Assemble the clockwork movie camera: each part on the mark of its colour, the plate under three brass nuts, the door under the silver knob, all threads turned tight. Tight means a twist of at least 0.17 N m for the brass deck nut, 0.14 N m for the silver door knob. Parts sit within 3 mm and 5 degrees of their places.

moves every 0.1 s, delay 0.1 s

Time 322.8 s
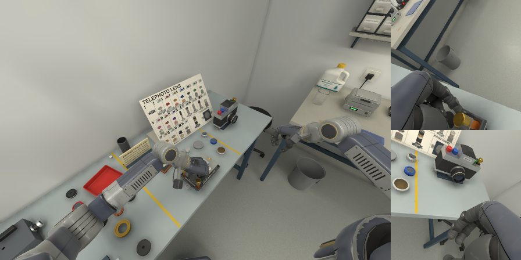C545 R584627352500600500473500596021t514529624i523564625m507565625r490540566l479539560e619584254 L501657330500600500402500482008t512471624i518441626m507455571r491459563l478460557e420619277

Lt497487498
Lt499487498i501512496
Lt501487498i499511496
Lt496498500i504501500
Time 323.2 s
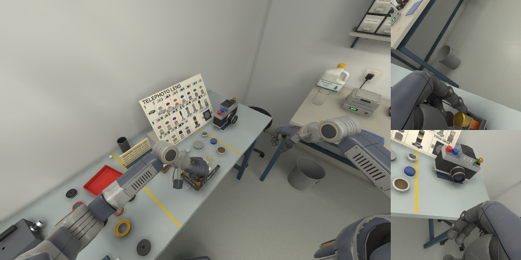C545 R584627352500600500473500596021t514529624i523564625m507565625r490540566l479539560e619584254 L501657330500600500402500482003t505468625i525445626m507455571r491459563l478460557e420619277

Lt495501500i505498500
Lt497503500i503497500
Lt502506500i497494500
Lt510508500i491492500
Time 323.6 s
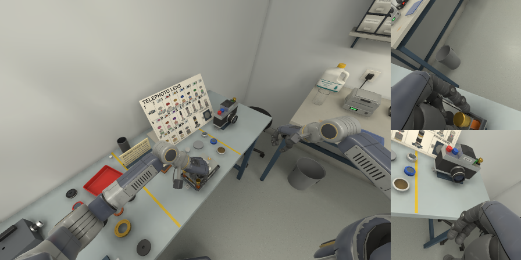C545 R584628352500600500473500596021t514529624i523564625m507565625r490540566l479539560e619584254 L501657330500600500402500482004t500468625i530444626m507455571r491459563l478460557e420619277

Lt514507500i486493500
Lt512503500i489497500
Lt507497499i495504499
Lt503490498i500510498
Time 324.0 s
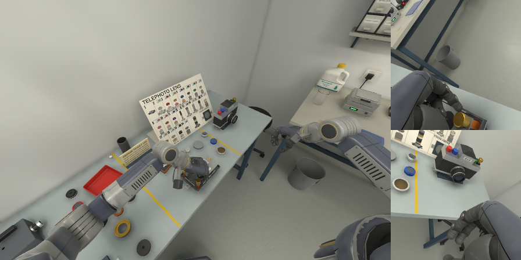C545 R584627352500600500473500596021t514529624i523564625m507565625r490540566l479539560e619584254 L501657330500600500402500482015t513476625i516436626m507455571r491459563l478460557e420619277

Lt501488498i502512498
Lt498490498i501511498
hold
Lt497490498i503510497
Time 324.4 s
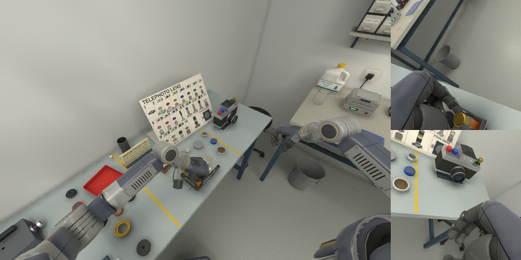C545 R584627352500600500473500596021t514529624i523564625m507565625r490540566l479539560e619583254 L501657330500600500402500482009t515472624i516441626m507455571r491459563l478460557e420619277

Lt496489498
Lt496488498i505511497
Lt496487498i504511497
Lt497487498i503512497
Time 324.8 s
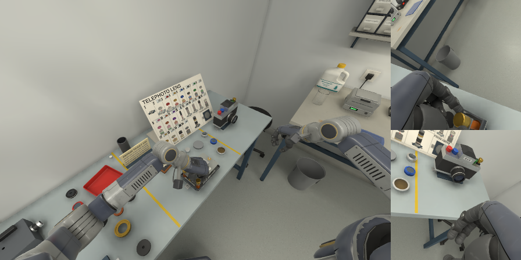C545 R584627352500600500473500596021t514529624i523564625m507565625r490540566l479539560e619584254 L501657330500600500402500482008t510471625i520442626m507455571r491459563l478460557e420619277

Lt498487498i501512497
Lt500487498i500512496
Lt496497499i503502499
Lt495500500i504499500
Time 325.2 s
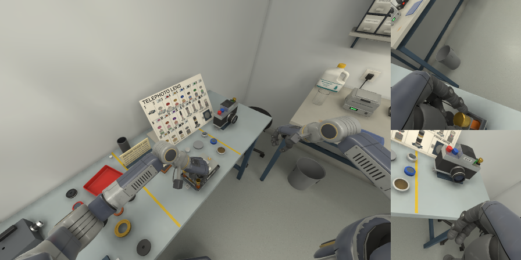C545 R584627352500600500473500596021t514529624i523564625m507565625r490540566l479539560e619584254 L501657330500600500402500482002t504467625i526446626m507455571r491459563l478460557e420619277

Lt496502500i504497500
Lt501505500i500495500
Lt507507500i493493500
Lt513508500i487493500
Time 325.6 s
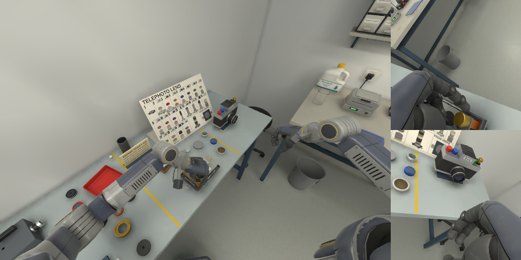C545 R584628352500600500473500596021t514529624i523564625m507565625r490540566l479539560e619583254 L501657330500600500402500482006t501470624i529442626m507455571r491459563l478460557e420619277

Lt514505500i488495500
Lt509500499i493501499
Lt504493499i498507499
Lt501488498i501512498
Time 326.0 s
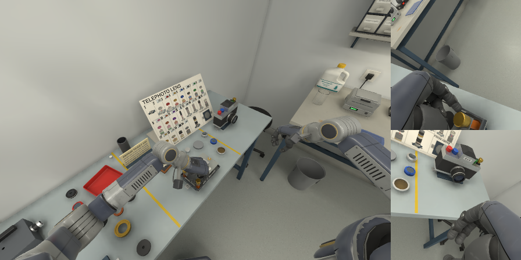C545 R584627352500600500473500596021t514529624i523564625m507565625r490540566l479539560e619584254 L501657330500600500402500482013t515474624i516437626m507455571r491459563l478460557e420619277

Lt499489498i502511498
Lt498490498
Lt498490498i502510497
Lt497490498i503510497
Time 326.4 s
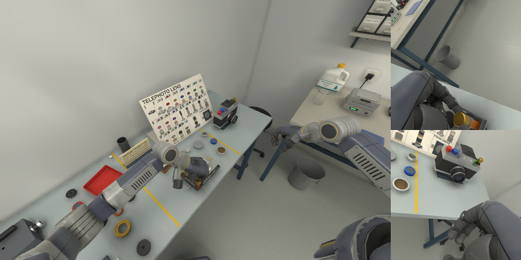C545 R584627352500600500473500596021t514529624i523564625m507565625r490540566l479539560e619584254 L501657330500600500402500482009t515471624i516440626m507455571r491459563l478460557e420619277

Lt496489498i503511497
Lt496488498i504511497
Lt497487498i504512497
Lt498486498i503512497
